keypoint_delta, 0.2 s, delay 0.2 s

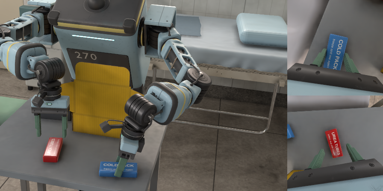R -259 690 1119, 1 99 -14, -100 1 1, 70. L -36 739 1021, -27 96 0, 0 0 100, 55. Base. Camera 762, 2 44 90, 100 -5 0

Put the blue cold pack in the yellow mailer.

R500500500 L508411510498500488502500507
